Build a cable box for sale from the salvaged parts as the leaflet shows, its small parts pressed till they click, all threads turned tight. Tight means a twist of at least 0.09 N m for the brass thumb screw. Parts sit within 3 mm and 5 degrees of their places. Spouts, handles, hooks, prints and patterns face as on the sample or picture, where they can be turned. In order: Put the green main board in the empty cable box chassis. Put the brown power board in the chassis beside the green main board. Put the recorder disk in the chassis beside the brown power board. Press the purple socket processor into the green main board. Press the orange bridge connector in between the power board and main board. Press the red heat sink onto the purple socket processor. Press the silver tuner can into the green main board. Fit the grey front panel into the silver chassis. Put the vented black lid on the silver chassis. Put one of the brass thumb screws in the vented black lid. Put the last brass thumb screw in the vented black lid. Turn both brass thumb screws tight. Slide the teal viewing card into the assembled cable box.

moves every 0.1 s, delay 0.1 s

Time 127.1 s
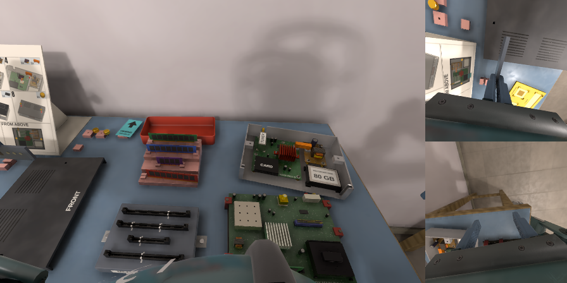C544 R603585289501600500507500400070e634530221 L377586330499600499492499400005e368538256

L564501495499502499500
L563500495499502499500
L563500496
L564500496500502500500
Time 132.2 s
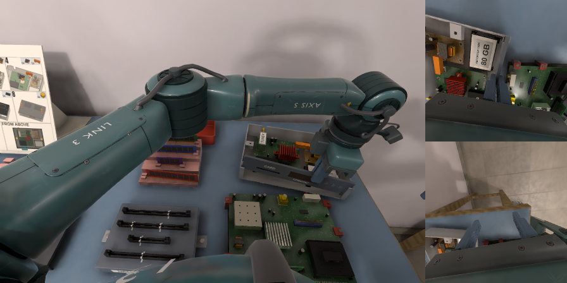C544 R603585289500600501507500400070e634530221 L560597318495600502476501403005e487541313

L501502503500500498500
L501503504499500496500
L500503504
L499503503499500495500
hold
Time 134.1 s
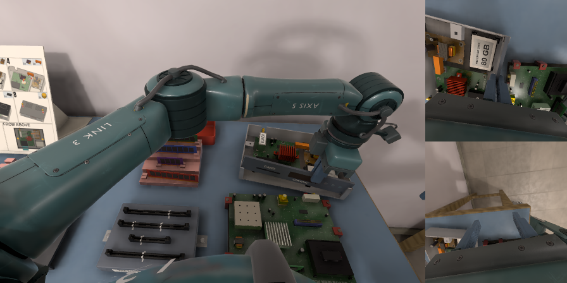C544 R603585289501600501507501400070e634530222 L560597319497600502476501403005e487542314

L500527503
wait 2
L500519503
L500511503
L500504503
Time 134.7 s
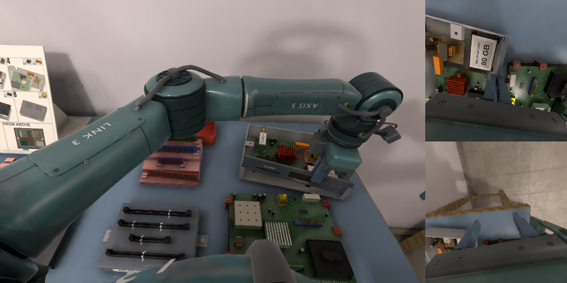C544 R603585289501600501507501400070e634530221 L560597318497600502476501403005e486542314

L500496502
L500488502
L500482502
L500482502
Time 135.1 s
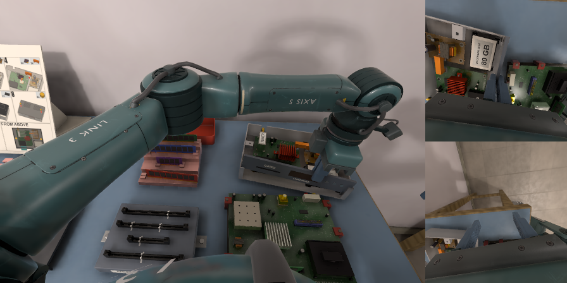C544 R603585289500600500507500400070e634530221 L560594318499600500475500403005e485540314

L501486501
L500491501
hold
L500500500
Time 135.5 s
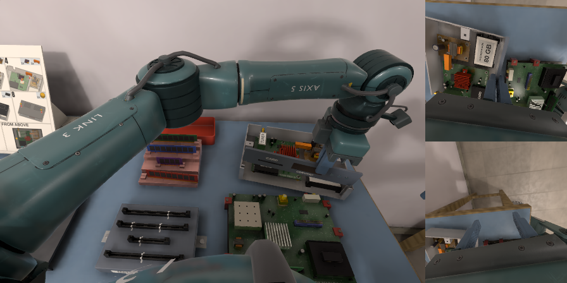C544 R603585289500600500507500400070e634530221 L560589318500600501476501403005e484537314

hold
hold
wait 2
L499504499500500501500
L499508498
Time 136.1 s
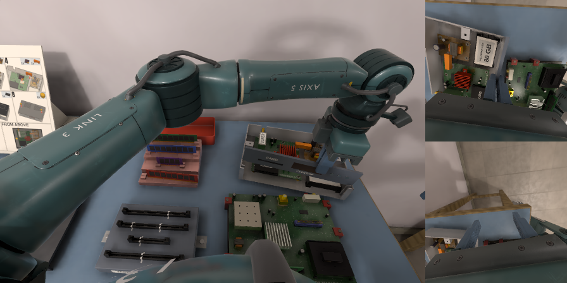C544 R603585289500600500507500400070e634530221 L560589318499600501476501403005e485538314

L500509499
L500510500
L500513500
L500517500
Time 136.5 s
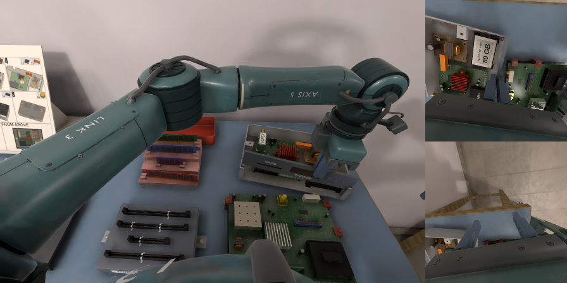C544 R603585289500600500507500400070e634530221 L559593318499600501476500403005e485540314

L500519500
L500519500
L499519501499500497500
L499523501
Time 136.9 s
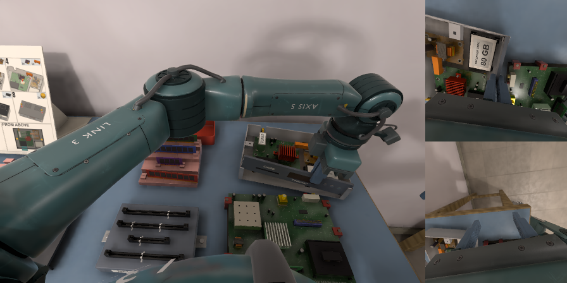C544 R603585289501600501507501400070e634530221 L560598318496600503476502403005e487542314

L499524501
hold
hold
L500513502
L500505502
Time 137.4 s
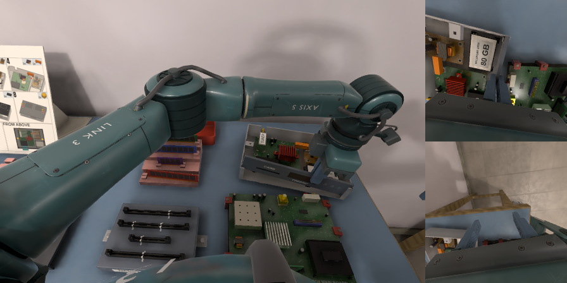C544 R603585289501600501507501400070e634530222 L560598318496600503476502403005e487542314

L499503502
L498503502
L498503501
L498503500
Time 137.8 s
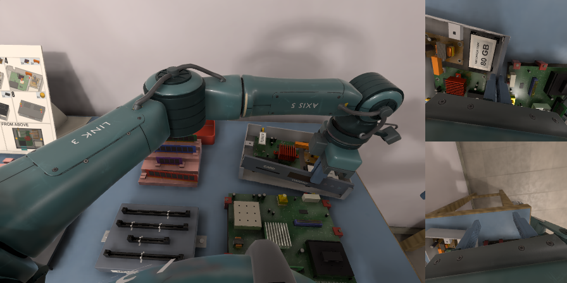C544 R602585289500600501507500400070e633530221 L559597318496600502476501403005e486541314

L499503500
L500503500
L501503500
L501503501
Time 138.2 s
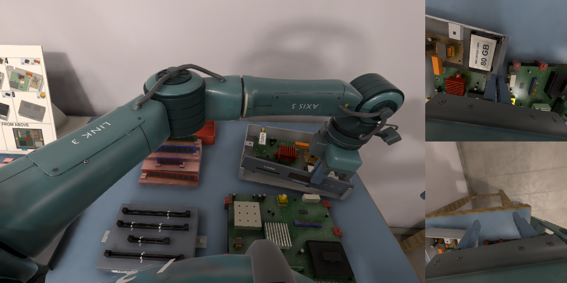C544 R603585289500600501507500400070e634530221 L560598318496600502475501403005e486541313

L500503502
hold
L500508502
L499513502
L499518501
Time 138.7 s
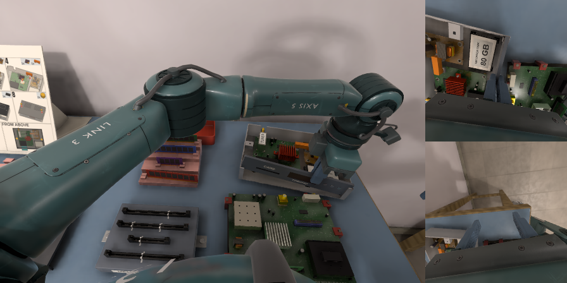C544 R603585289501600501507501400070e634530221 L560598318496600502476501403005e486542314

L499522501
L499523501
hold
hold
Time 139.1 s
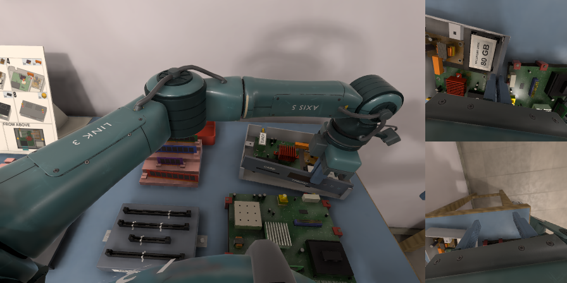C544 R603585289501600501507501400070e634530222 L560598318496600503476502403005e487542314

L499516501
L499508501
L499501501
L499493501
L500485501
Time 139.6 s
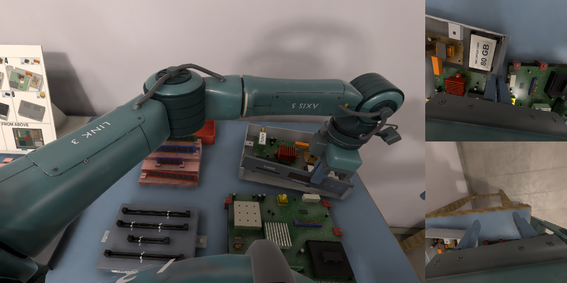C544 R602585289500600500507500400070e633530221 L559597317496600501476500403005e485541314

L500481500
L500483500
L500487499
L500492500
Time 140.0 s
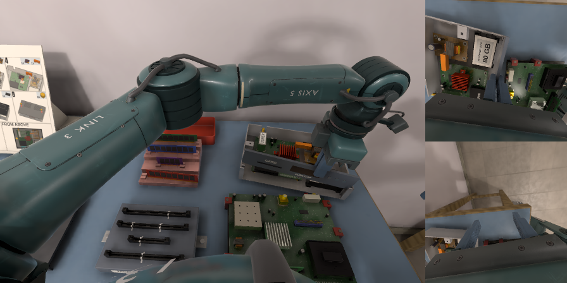C544 R602585289500600500507500400070e633530221 L559590318499600501476500403005e484537314

hold
hold
hold
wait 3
L501502500498500494500
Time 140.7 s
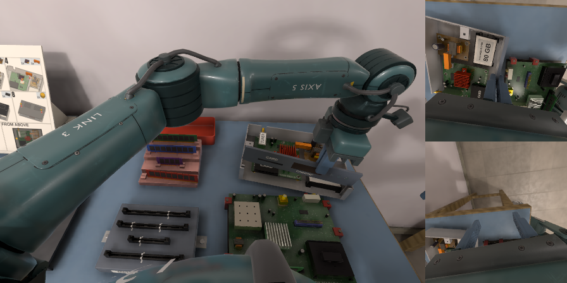C544 R603585289500600500507500400070e634530221 L559589318499600501476500403005e485537314

L501503500497499489500
L499502501498499492500
L500500500
hold
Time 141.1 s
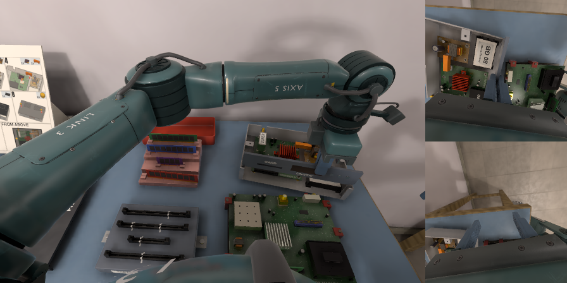C544 R603585289500600500507500400070e634530221 L560590318509600498476500403005e479539317

hold
hold
L499503500500500499500
L500505500
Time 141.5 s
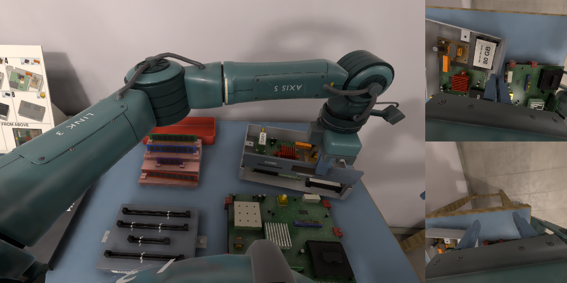C544 R603585289500600500507500400070e634530221 L560590318509600498476500403005e479540317

L500504500500500499500
hold
hold
hold
